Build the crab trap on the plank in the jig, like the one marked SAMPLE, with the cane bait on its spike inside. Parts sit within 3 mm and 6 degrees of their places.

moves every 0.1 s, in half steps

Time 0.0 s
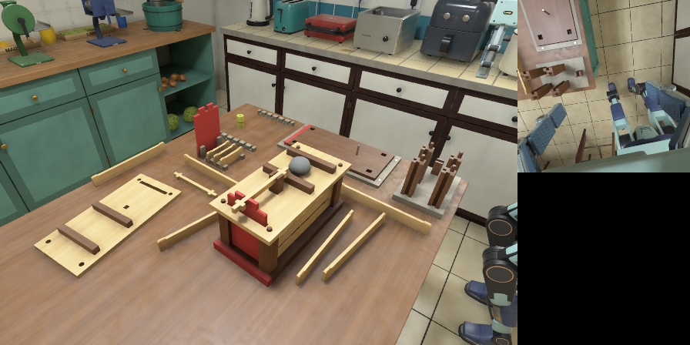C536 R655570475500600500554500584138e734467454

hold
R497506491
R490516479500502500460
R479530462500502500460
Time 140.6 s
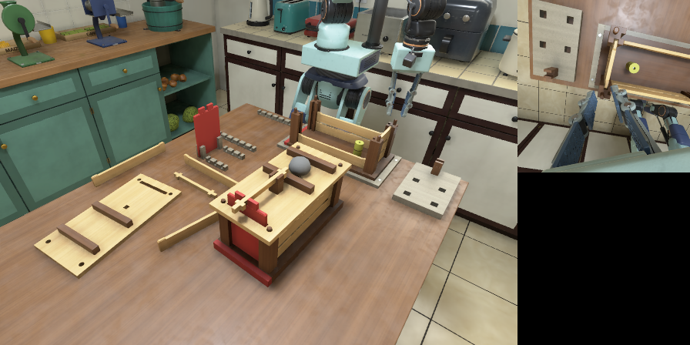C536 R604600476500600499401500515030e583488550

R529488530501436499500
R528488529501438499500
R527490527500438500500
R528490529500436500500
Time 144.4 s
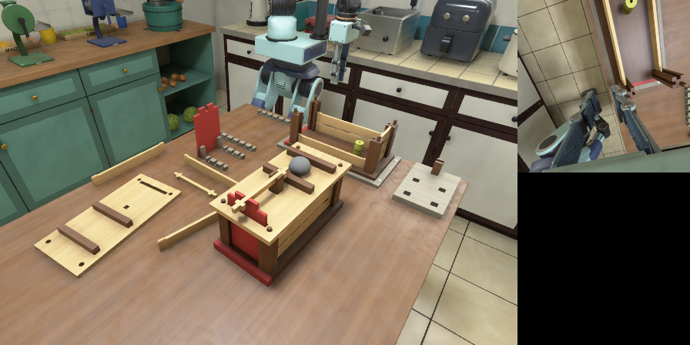C536 R565595527500600500437501422030e527482594

B503461500
B503461500
B503461500
B504462500
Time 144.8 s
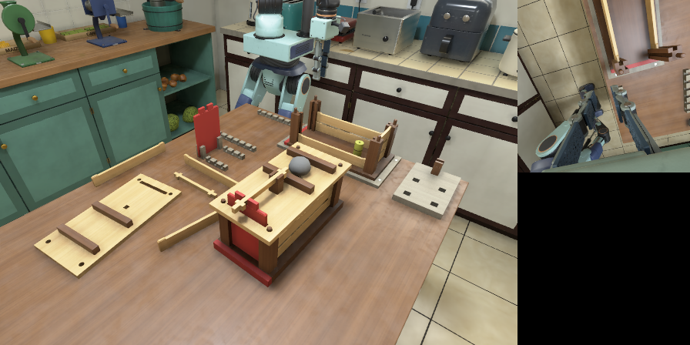C536 R551595537500600500437501422030e513482603

B504463500
B503463500
B503465500
B503467500
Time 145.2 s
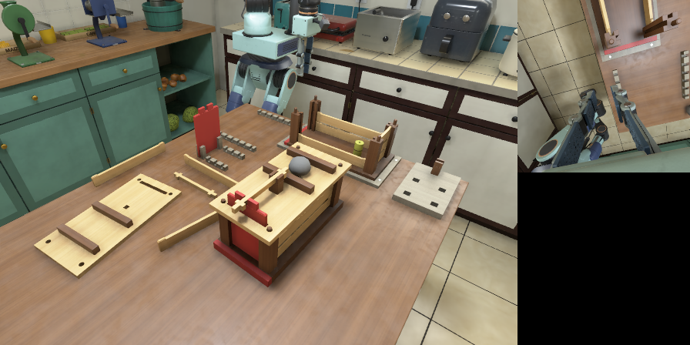C536 R537594546500600500437500422030e499482612

B503468500
B502469500
B502470500
B502472500
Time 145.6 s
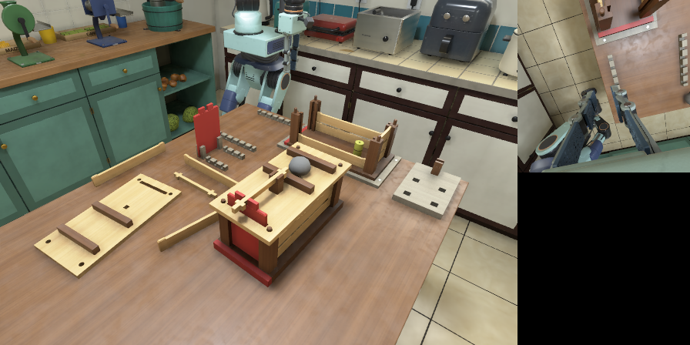C536 R527595552500600500437501422030e488482620

B502475500
B502477500
B502480500
B502482500
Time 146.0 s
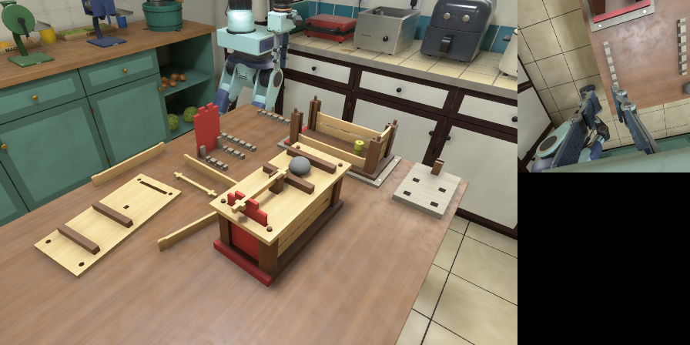C536 R518595559500600500437501422030e479482626

B502484500
B501486500
B501489500
B500491500
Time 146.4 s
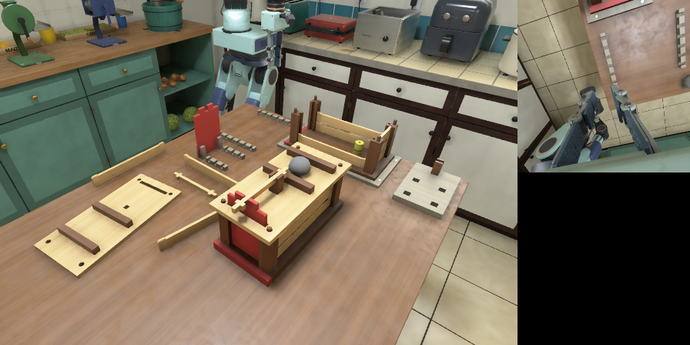C536 R512595563500600500437500422030e474482629

B500494500
hold
hold
hold
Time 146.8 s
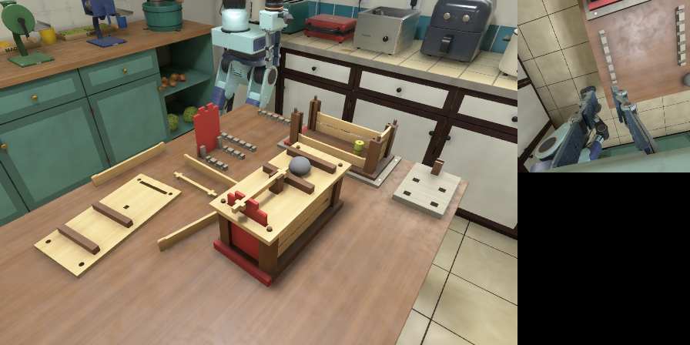C536 R511595563500600500437501422030e473482630

hold
hold
B502500500
B508499500
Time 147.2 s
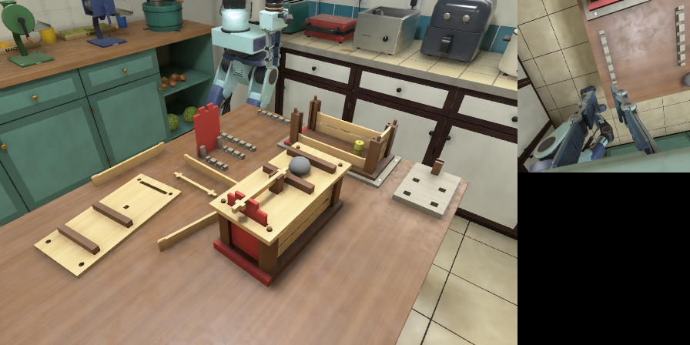C536 R511595563500600500437500422030e473482630

B518498500
B528497499
B537497499
B545496499
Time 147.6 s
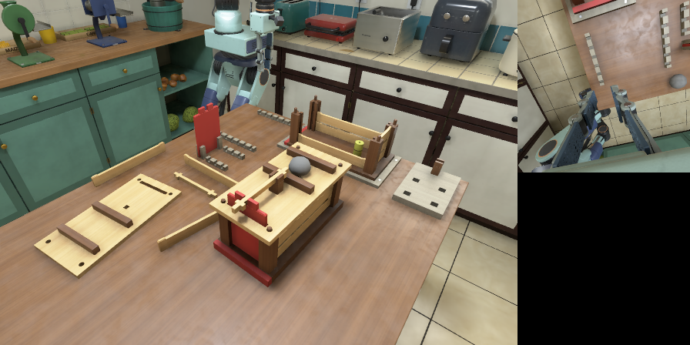C536 R501595553500600500437500423030e465482622

B552495499
B559494499
B563494499
B566494499
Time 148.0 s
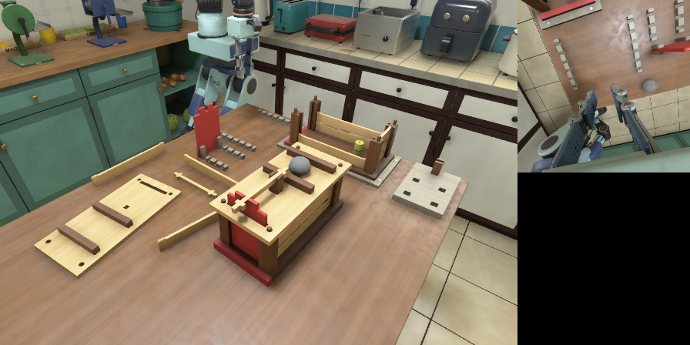C536 R482595534500600500436500423030e447482604

B567494499
B567494499
B566494499
B563494499
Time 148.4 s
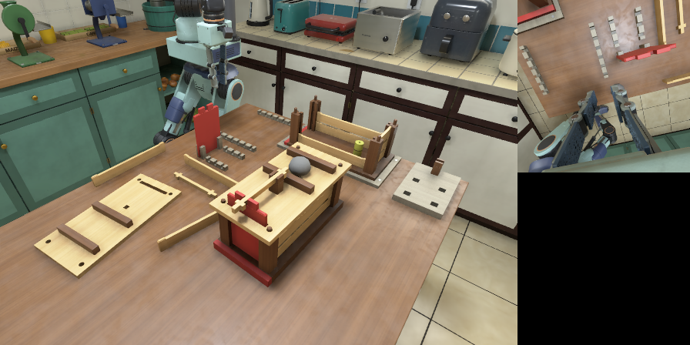C536 R461595513500600500436501423030e426482583

B558494499
B551495499
B545496499
B538497500
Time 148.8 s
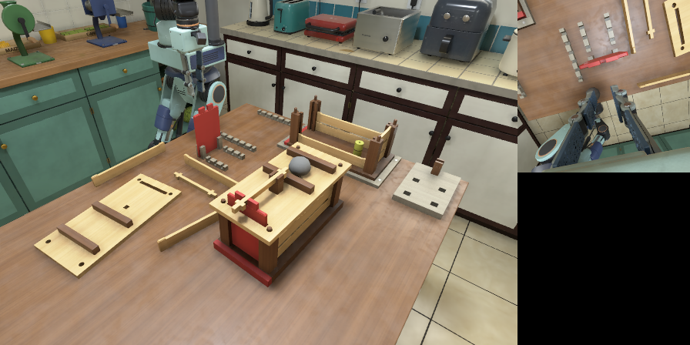C536 R445595497501600500436501423030e410482566

B529497500
B519498500
B509499500
hold
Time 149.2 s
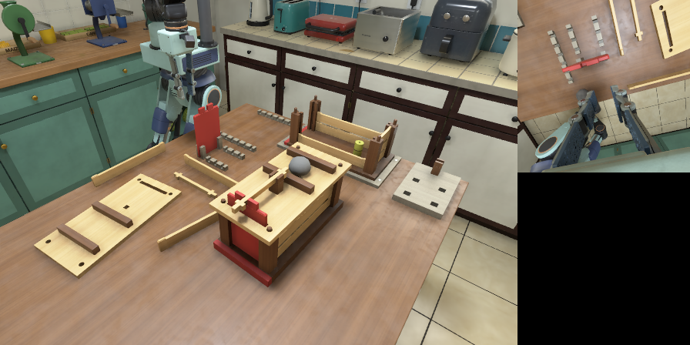C536 R440595492501600501436501423030e403482559

hold
hold
hold
hold
hold
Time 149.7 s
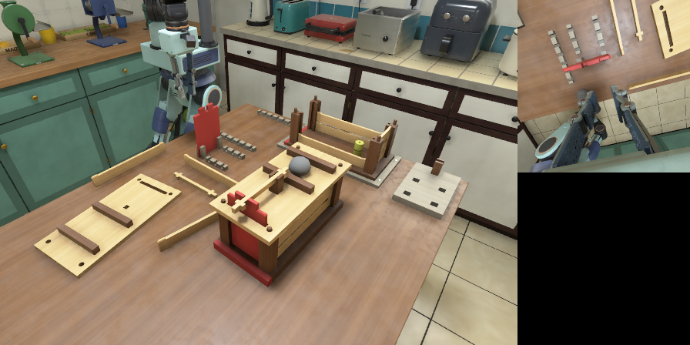C536 R441595493500600500436500423030e404482560

R507502482
R516502462
R525506440
R532510424
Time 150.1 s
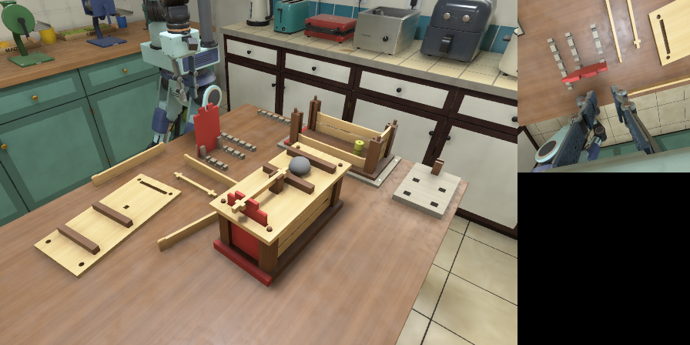C536 R444595485500600501436501423030e405487554

R534522414
R535538413497498500500
R528564431
R522588448
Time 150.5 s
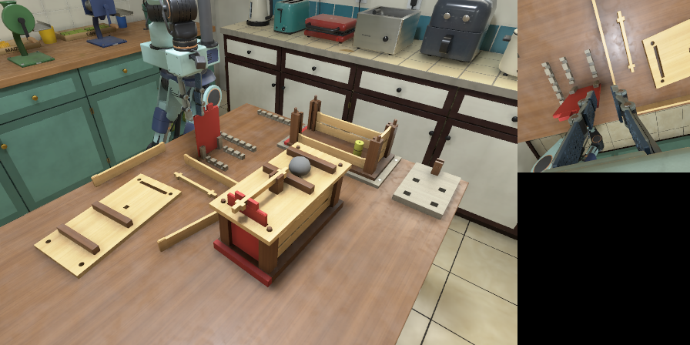C536 R450601469500600501437501423030e412502540

R518600458
R516596462
R515582469
R510566476
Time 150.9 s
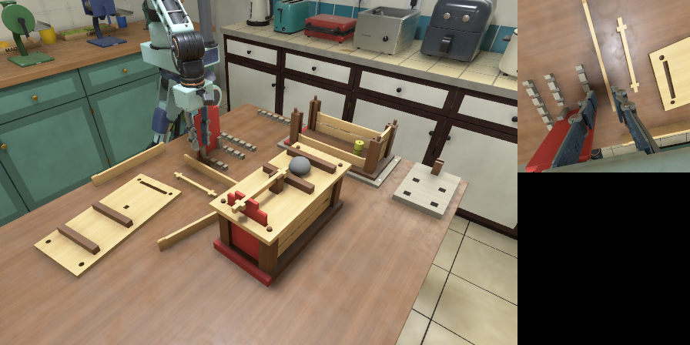C536 R454624459500600501437501423030e417519531

R507546482
R504532487
R502516493
hold
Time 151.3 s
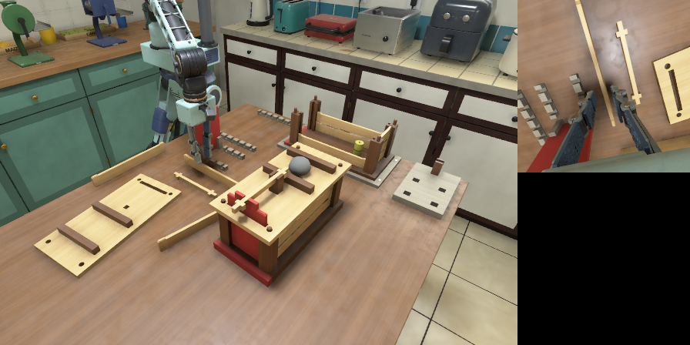C536 R455631456500600500437500423030e418526528

R500500500
hold
R500502500
R501514501
R501528501501500501500
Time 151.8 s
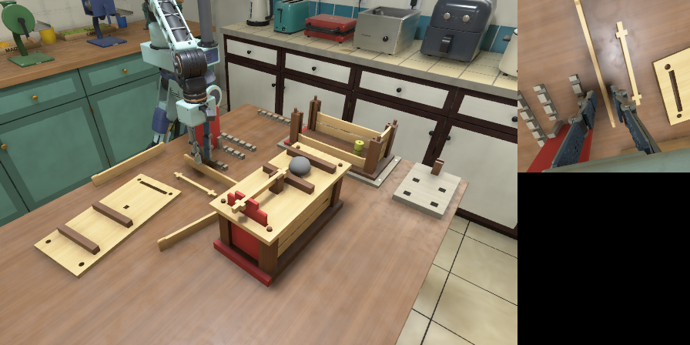C536 R455632456500600500437500423030e418527528

R501538501
R500540500
R500534500
R501524499
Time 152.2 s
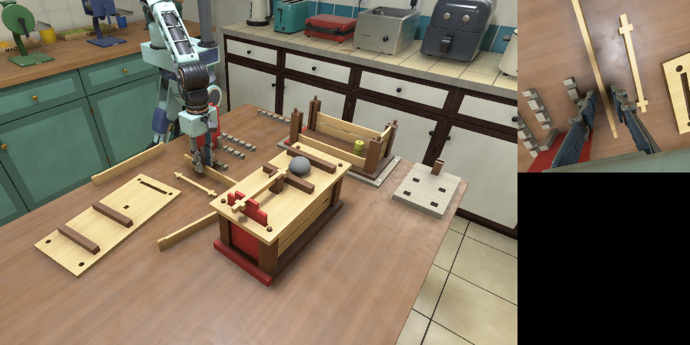C536 R455640456500600500437500423030e420532527

R500512500
hold
hold
R500500500500500500470
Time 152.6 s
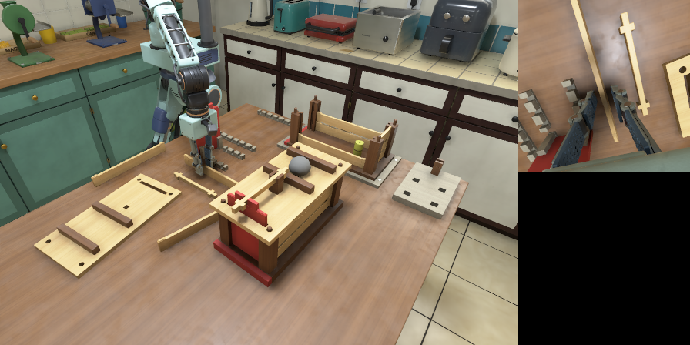C536 R455642456500600500437500423030e420533526

hold
hold
hold
hold
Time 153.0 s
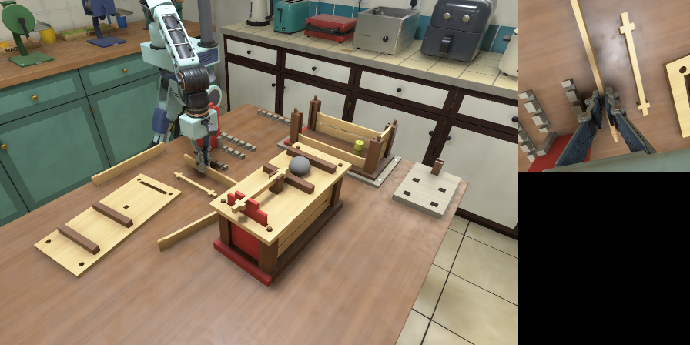C536 R455642456500600500437500423007e420533526

hold
hold
hold
R500484500
R500466500
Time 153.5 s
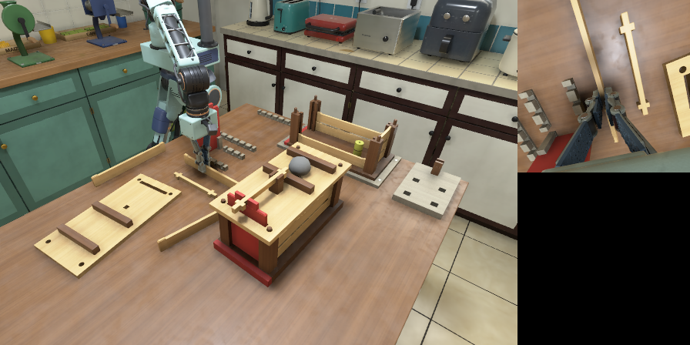C536 R455641456500600500437500423007e420532527

R499444504
R497430511
R494414520500500500500
R491402528
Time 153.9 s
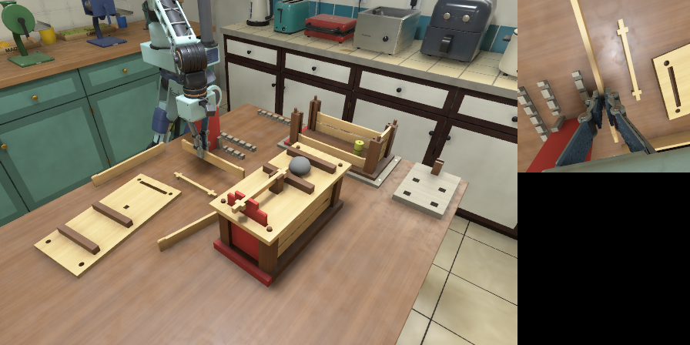C536 R455626459500600499437499423007e417521530

R488396534
R487400538
R485404542
R484408549
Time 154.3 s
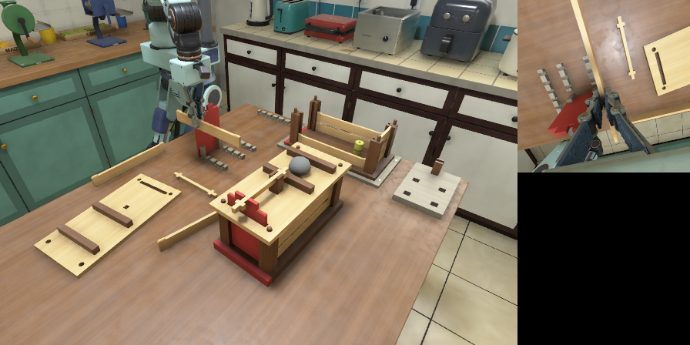C536 R452604467500600499437499423007e413502540

R476430568
R471456584
R469476589
R472490580
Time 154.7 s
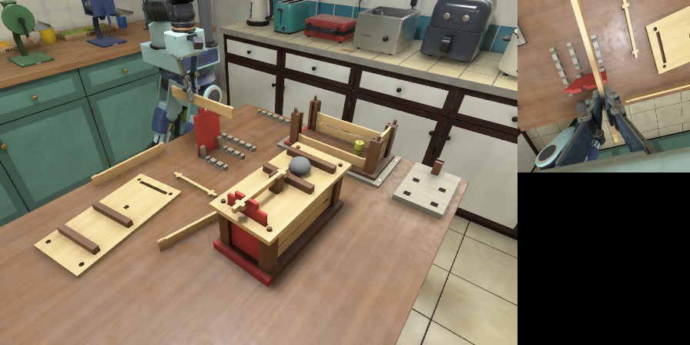C536 R446593484500600499437499423007e407486554

R479498562
R485498542
R493498521
R498500507501500501500
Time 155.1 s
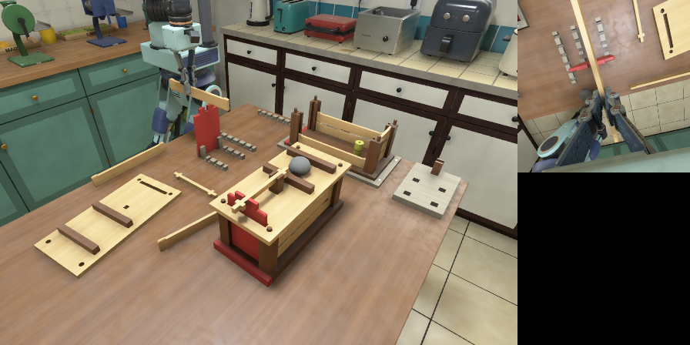C536 R443592494500600500437500423007e405481561

hold
hold
B499500500
B493501500
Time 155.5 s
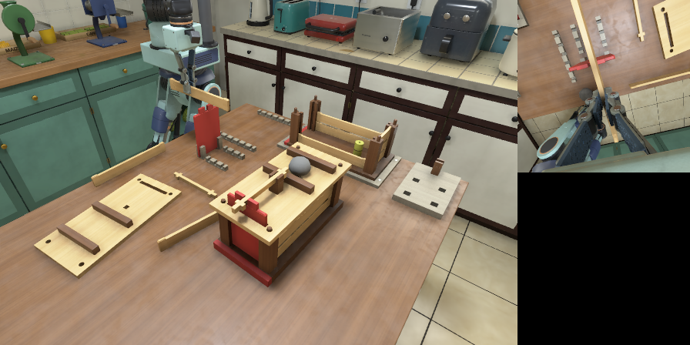C536 R443592494499600500437500423007e405481561

B483503500
B471505500
B459506500
B450507501
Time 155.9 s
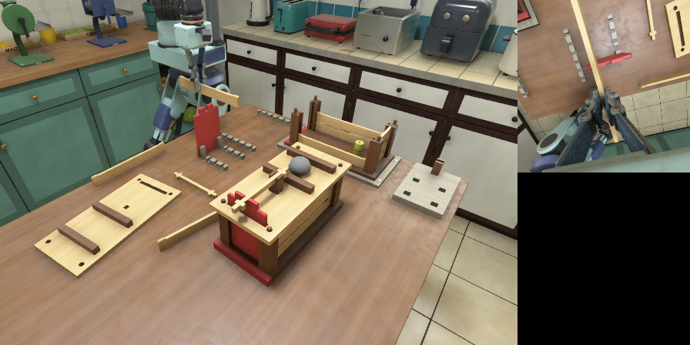C536 R452592502499600500437500423007e414481569

B443508501
B439509501
B437510500
B438510500
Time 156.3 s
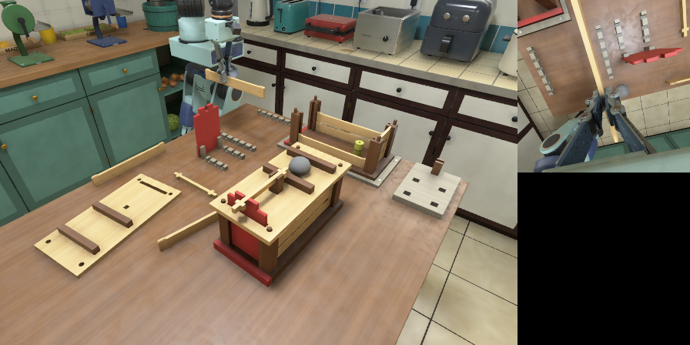C536 R472592520499600500437500422007e434481587

B441509500
R499500499 B446508501
B454507501
B464506500
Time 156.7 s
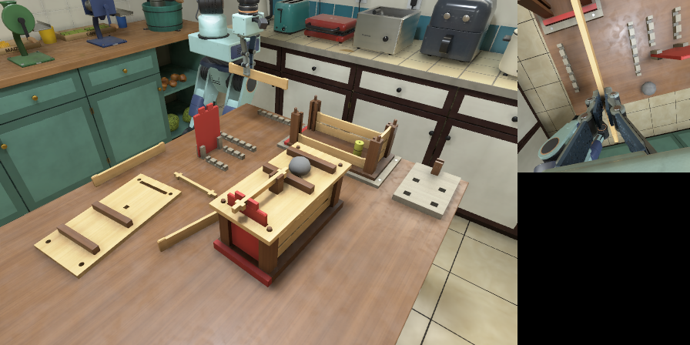C536 R490592536499600500437499422007e452481603

B475504500
B487502500
hold
hold
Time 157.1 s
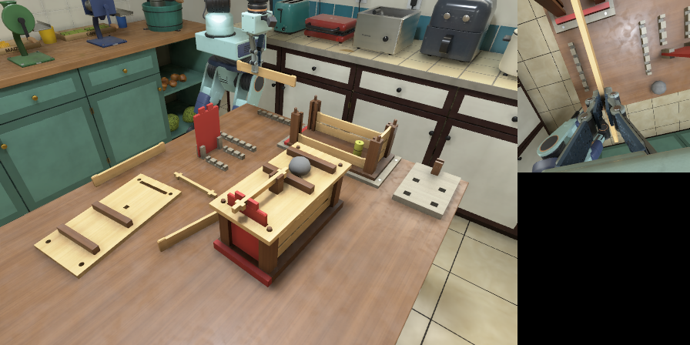C536 R496592541499600500437499422007e457481608

hold
hold
hold
hold
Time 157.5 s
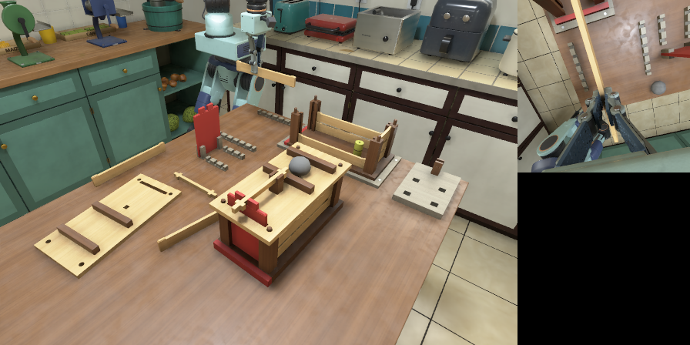C536 R495592541499600500437500422007e457481608

hold
B498503500
B494508500
B490514500
B486519501
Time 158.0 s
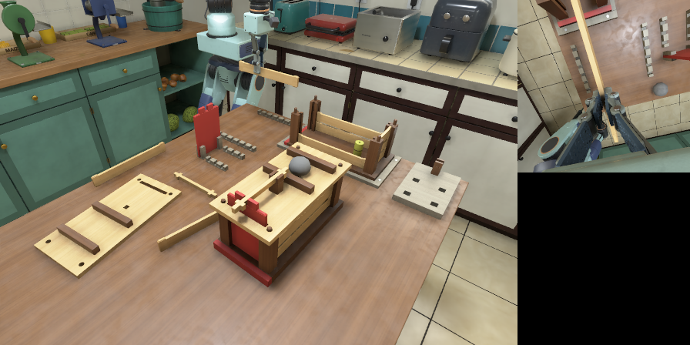C536 R499592540499600500437500422007e461481608

B482524501
B479528501
B477531500
B475533500
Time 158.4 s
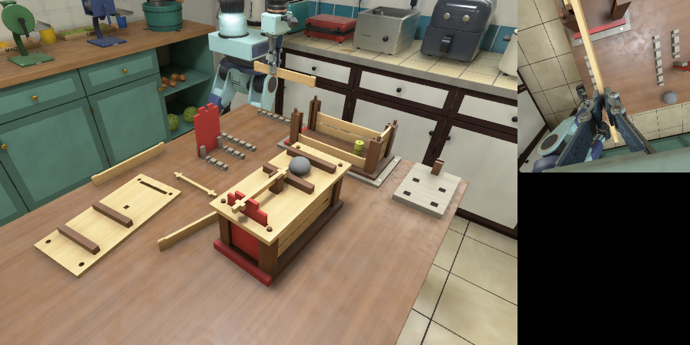C536 R514592540499600500437500422007e476481607

B474535501
B473535501
B473536501
B475534501
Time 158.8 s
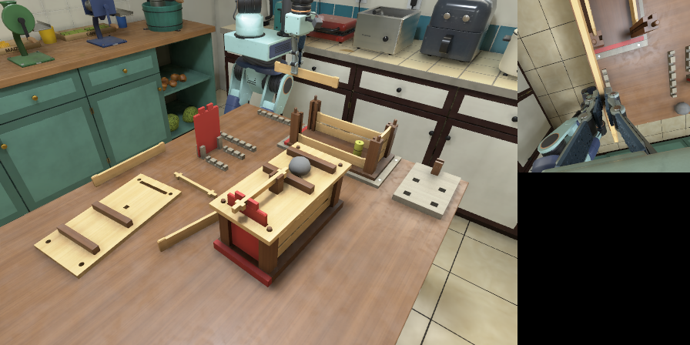C536 R534592539499600500437500422007e495481606

B476532501
B478529500
B481526500
B485521500
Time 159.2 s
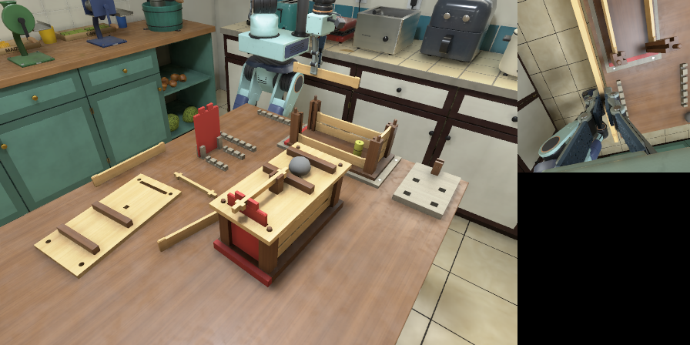C536 R551592539499600500437499422007e512481606

B488516501
B492510501
B496505500
hold
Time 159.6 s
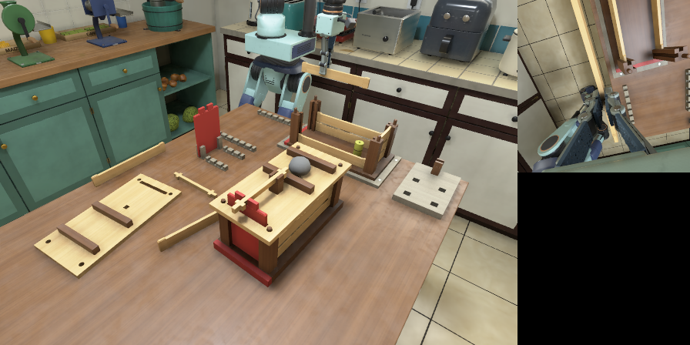C536 R557592539499600500438499422007e518481605

hold
hold
hold
R506502486
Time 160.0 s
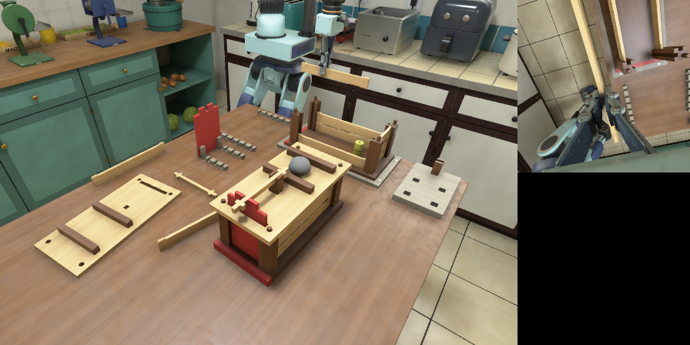C536 R557592539499600500437500422007e518481605

R512506469
R520512449
R526514435
R529518421
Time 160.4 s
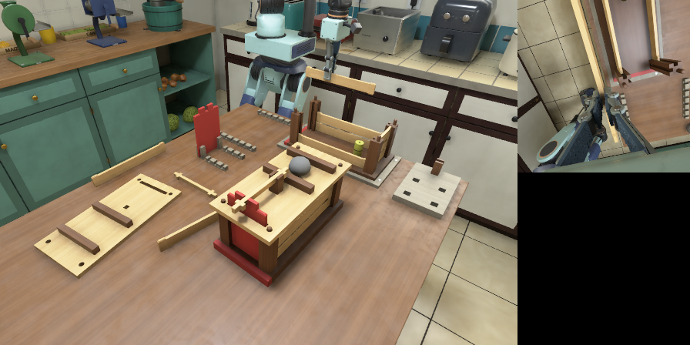C536 R561594528499600501437500422007e521488597

R532522416499502499500
R532528418
R529530427
R522530445
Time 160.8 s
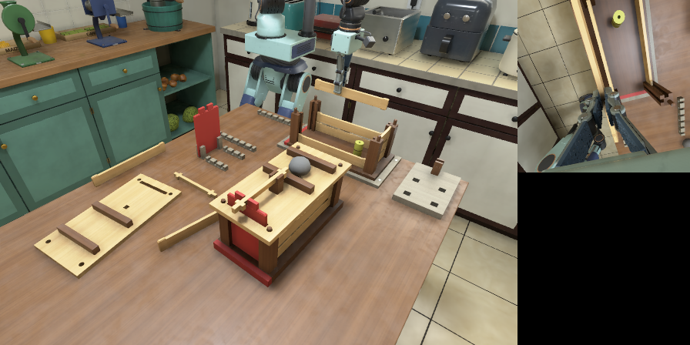C536 R567600511499600501437501423007e527504583

R515530466
R507526482
R503522492
R501512499499500499500
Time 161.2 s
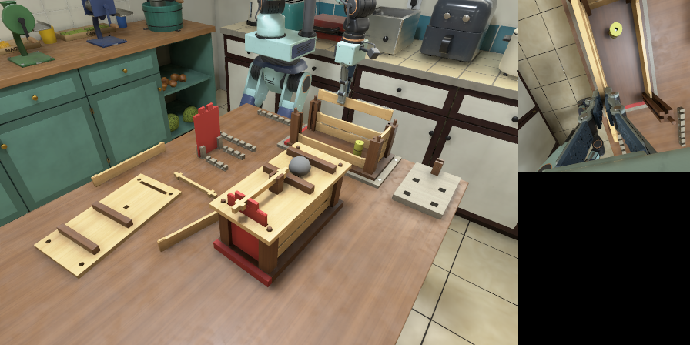C536 R569606506499600500437500422007e530511580

hold
hold
hold
hold
R500502500501498499500
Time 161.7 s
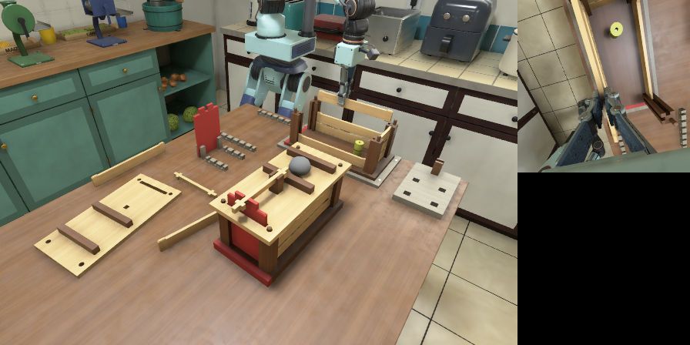C536 R569606506500600500437500422007e529510580

R500510500
R500516500
R500520500
R500524500
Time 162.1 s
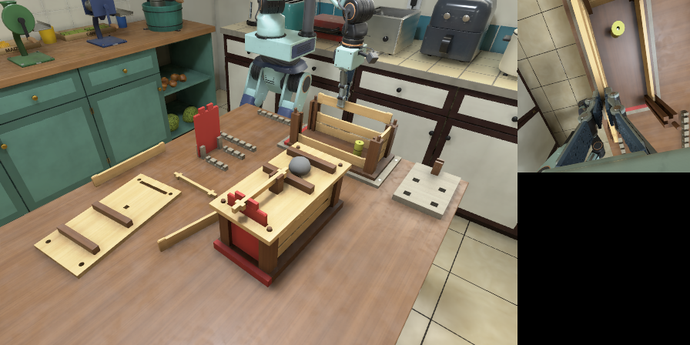C536 R569609506500600501437501422007e529512579

R500532500
R500536500
R500532500
R500522500
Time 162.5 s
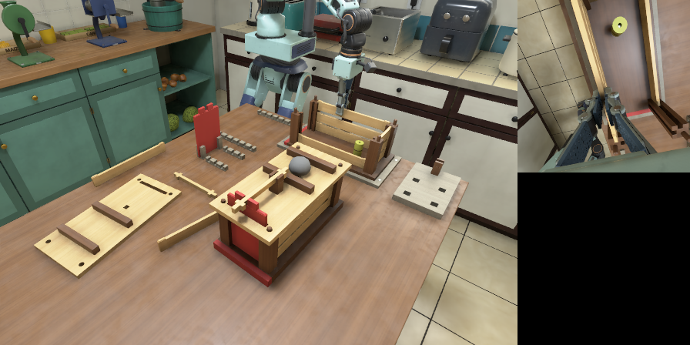C536 R569617506500600501437501422007e530515577

R500510500
hold
hold
R500502500500500500514
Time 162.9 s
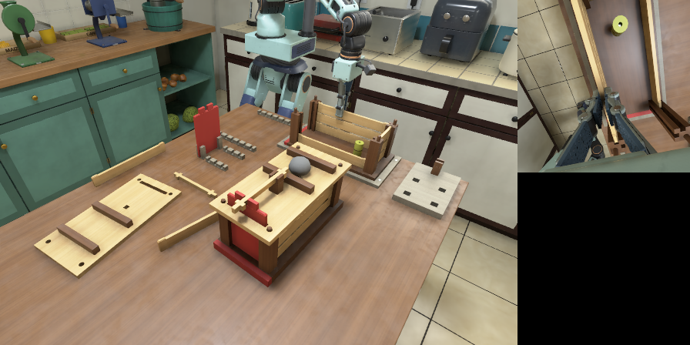C536 R569618506500600501437501422007e530515577

hold
hold
hold
hold
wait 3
